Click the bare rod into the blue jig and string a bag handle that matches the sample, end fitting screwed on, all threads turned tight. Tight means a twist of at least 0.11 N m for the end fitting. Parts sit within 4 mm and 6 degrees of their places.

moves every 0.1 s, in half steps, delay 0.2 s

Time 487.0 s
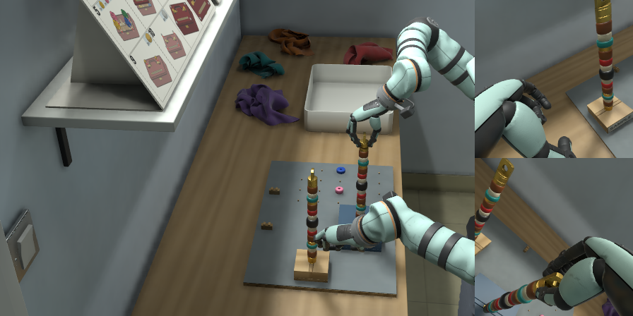C532 R562720611499600500403500523014t513524604i518550605m503551605e608681678 L540743541508591542598500482029t513489591i513432591m505463562e618711472

R505496503500410500500t500497500i500502500m500502500
R505496503500406500500t500495500i500505499m500505500
R505496503500406500500t500497500i499507499e475588529
R505498503500408500500t499500500
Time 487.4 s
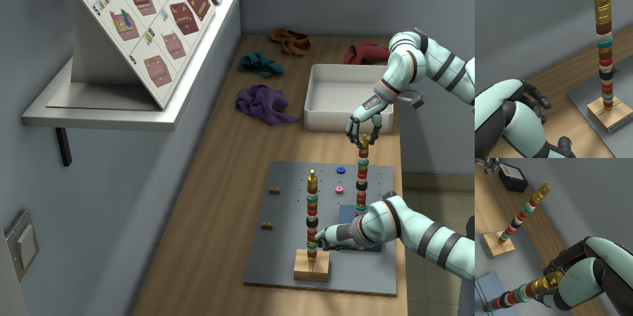C532 R562720611500600500407500463020t513521605i518553606m503554605e603699690 L540743541508591542598500482029t513489591i513432591m505463562e618711472

R502498502500408500500i500503500
R502496502500406498500
R505498503500406498500
R503498504500410500500i500499500
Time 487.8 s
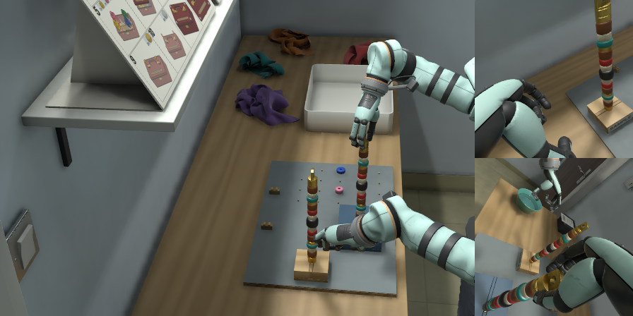C532 R563719611499600501445500416027t513519605i517559605m503558605e599710691 L540743541507591542598500482029t513489591i513432591m505463562e618711472

R502498502500426500500
R502498502500444500500
R502498502500468500500
hold
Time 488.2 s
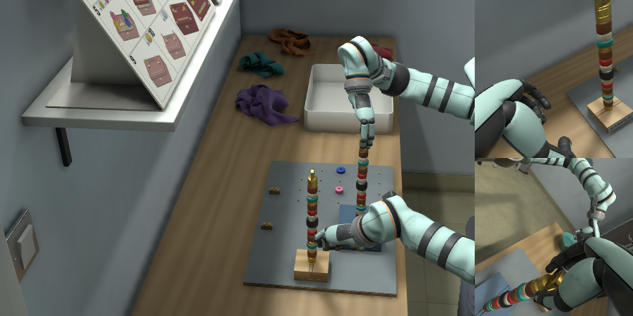C532 R563719611500600500512500401026t512520605i518558605m503558605e593716682 L540743541508591542598500482029t513489591i513432591m505463562e618711472

hold
hold
Rt500505500i500496500m500495500
hold
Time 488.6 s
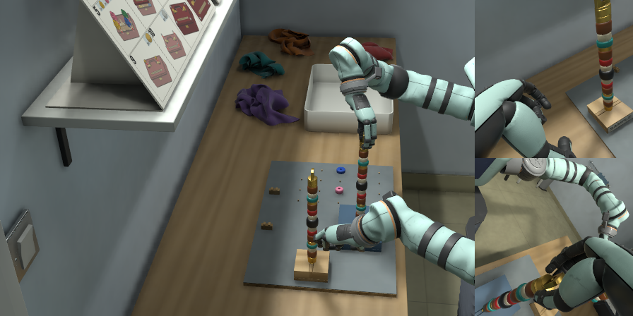C532 R563720611500600500521500402026t512520605i518558605m503558605e593716681 L540743541507591542598500482029t513489591i513432591m505463562e618711472

Ri500496500
Rt500505499m501500500
R504496501500510502500t501509497i500496499m501499499
R504498501500526502500t501513496i500493498m500498499
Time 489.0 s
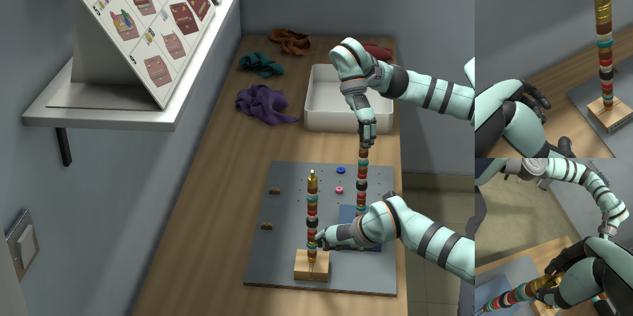C532 R563720611500600500521500402018t513523605i518555605m503554605e593716681 L540743541508591542598500482029t513489591i513432591m505463562e618711472

R504498501500544500500e508508521
R504496499500564500500m500497499
R502496498498576500500t502512497i499493498m500496499
R502496500498578500500
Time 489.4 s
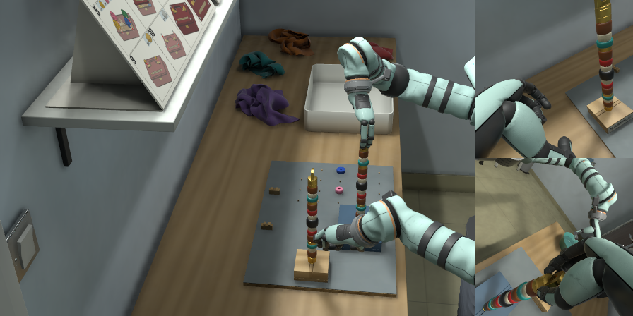C532 R563720611500600501488501401016t511526604i518553605m503554605e595716686 L540743541508591542598500482029t513489591i513432591m505463562e618711472

R502496500498578500500
R502496498500580500500t503511497i499494498
R502496500500580500500t503509497i500496498m500498499e516452499
R500496500498578500500t503508498i500497499m500499499
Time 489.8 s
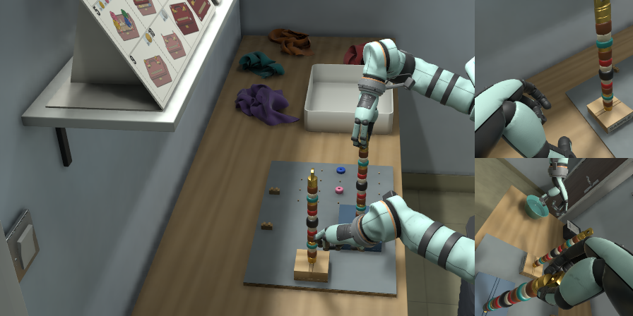C532 R563720611500600500440500420015t511525604i518553605m503553605e599710691 L540743541508591542598500482029t513489591i513432591m505463562e618711472

R500496500498578500500t502507498
R500496500500580500500t502509498i500496499
R500496500500580500500t503512496i499493498m501497499
R500496500500580500500t503513496
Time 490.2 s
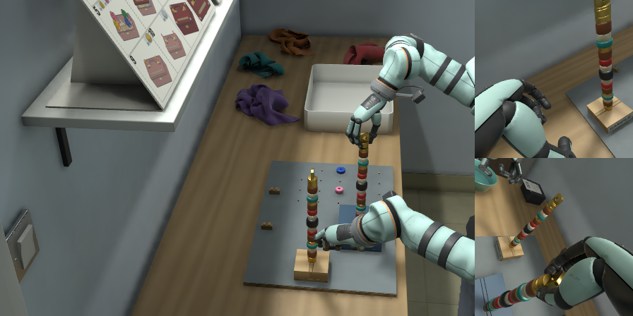C532 R563720611500600500405500468016t512525604i518553605m503553604e603698689 L540743541508591542598500482029t513489591i513432591m505463562e618711472

R500496500500580500500t503514496
R500496502500580500500
R500496502500580500500
R500496502502580500500i500493498
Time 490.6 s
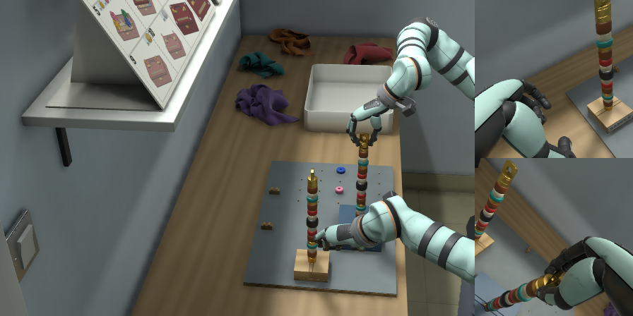C532 R562720611500600499406500535015t512525604i517553605m504553604e609678674 L540743541508591542598500482029t513489591i513432591m505463562e618711472

R500494502502572500500
R500494502500558502500e512480435
R502496502500536502500
R502496502500516500500t503512496i500494498
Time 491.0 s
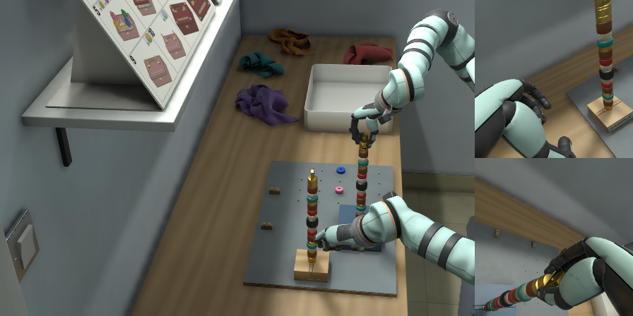C532 R562720611500600500433500575015t512525604i518553605m504553605e614670661 L540743541508591542598500482029t513489591i513432591m505463562e618711472

Rt503511497i500495499m500498499
hold
hold
R500496502500490498500t501505499i500497499m500499500
R502496502500474498500t499500500i500500499m500499500
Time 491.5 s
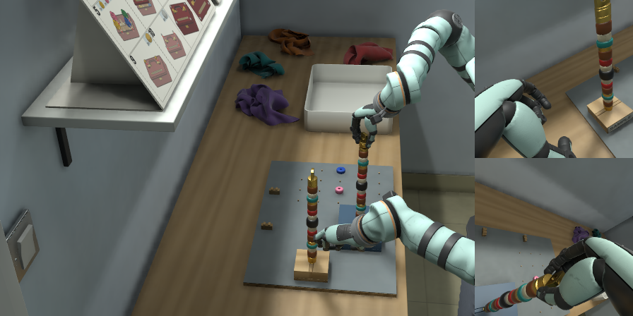C532 R562720611499600500443499582016t512525604i518553605m504553605e615668656 L540743541507591542598500482029t513489591i513432591m505463562e618711472

R502496502500440498500t500499500i500501500m500501500
R504498499502408498500t500499500i500502500m500502500
R504498501500394500500t500498499i500503500m500503499e455582608
R504498501498390500500t500498500m500503500
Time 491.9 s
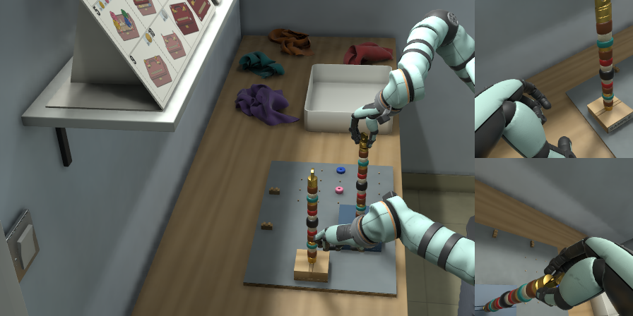C532 R562720611500600500425500567018t512524605i518554605m504554605e613671663 L540743541508591542598500482029t513489591i513432591m505463562e618711472

R505498503500390500500t500498500
R504498501500390500500
R504498501500390500500t500499500
R505498503500388498500i500501500
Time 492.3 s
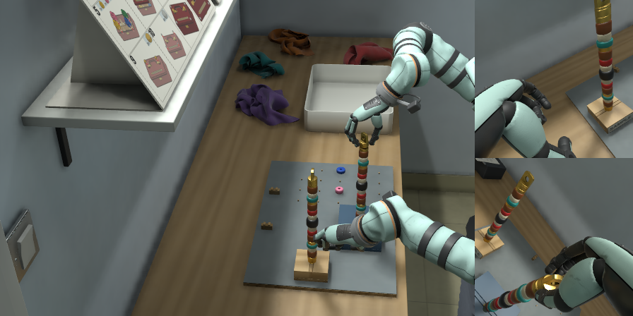C532 R562720611499600501402499482023t512521604i518556605m504557605e604694688 L540743541507591542598500482029t513489591i513432591m505463562e618711472

R505498503500388498500m500501500e469592506
R505498503498390498500i500501501
R502498502500390498500i500501501
R502498502500392498500
